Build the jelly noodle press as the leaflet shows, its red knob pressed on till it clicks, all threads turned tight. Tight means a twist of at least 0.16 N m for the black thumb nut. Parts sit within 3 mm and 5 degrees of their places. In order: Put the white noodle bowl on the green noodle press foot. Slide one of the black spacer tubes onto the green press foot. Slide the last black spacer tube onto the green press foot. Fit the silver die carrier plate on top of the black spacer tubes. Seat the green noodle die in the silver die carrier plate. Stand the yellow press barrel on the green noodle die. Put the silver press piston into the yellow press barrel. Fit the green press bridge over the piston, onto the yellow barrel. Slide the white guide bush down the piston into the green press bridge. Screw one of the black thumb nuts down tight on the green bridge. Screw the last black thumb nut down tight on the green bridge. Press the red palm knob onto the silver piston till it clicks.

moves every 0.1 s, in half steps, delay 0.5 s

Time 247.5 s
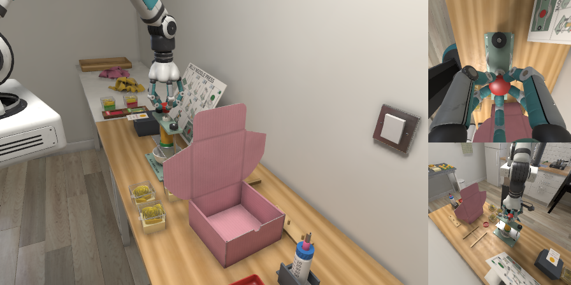C528 R461594495500600501589501454032t500475644i524492644m514520644r486519644l478493644e421463432

Rt500509496i486505494m492489494r509488494l514504494
R501502496t500501500i499500500m499499500r501499500l502501500
R501500496t500499500i501500500m500501500r500501500l499500500
R500500498
R500498498t500499499i500500499m500500499r500500499l500500499
R500494498i501500500m501500500r500500499l499500500
R499472496t500496500i504499500m503503500r498503500l496499500
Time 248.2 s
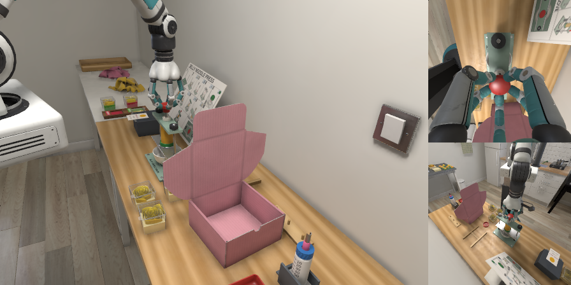C528 R461594496500600501589501454033t500475644i524492644m515520644r486519644l477492644e421463432

R499444496t500490501i510497501m507509501r493510501l489496501
R496414488t500489502i510497502m506509502r493510502l489496502
R491400481i508497502m505507502l491497502
R487414478t500496501m503504501
R487440478t500498501
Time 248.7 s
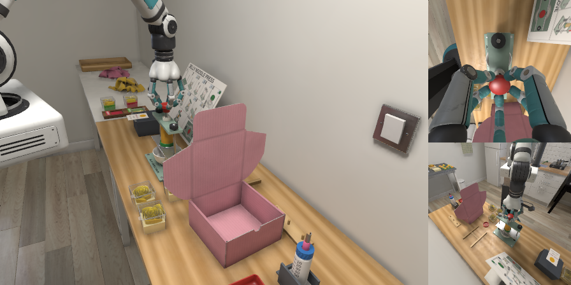C528 R461594496500600500589501454037t500473644i526492645m516522644r485521644l475492644e420462431

R494470487i502500500r499501501
R499490494r499501501l499500500
Ri501500500
hold
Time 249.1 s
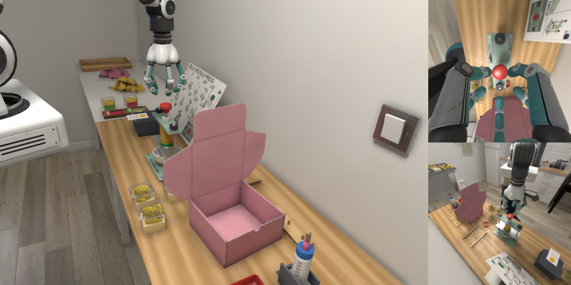C528 R461578494500600501589501454058t500463646i535489646m522530646r478530646l465489646e416456423

hold
hold
hold
hold
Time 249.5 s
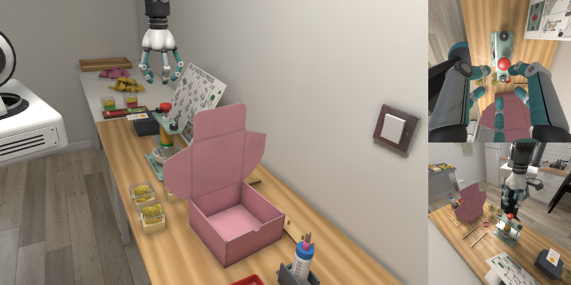C528 R459570492500600501589501454063t500461647i537488647m523532646r477532647l463488646e412453418

hold
hold
hold
hold
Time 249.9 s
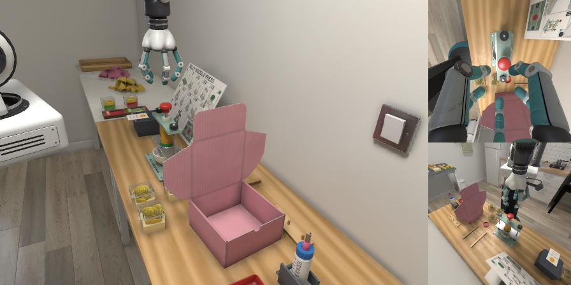C528 R459570492500600501589501454063t500461647i538488647m523532646r477532647l463488646e412453418

hold
hold
hold
hold
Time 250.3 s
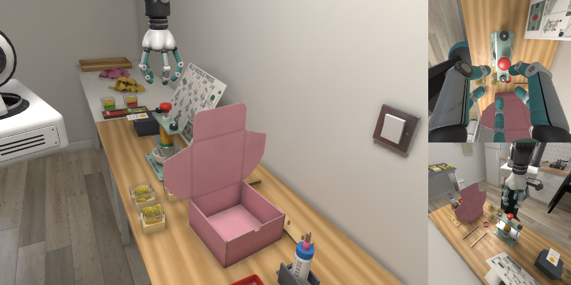C528 R459570492500600501589501454063t500461647i538488647m523532646r477532647l463488646e412453418

done
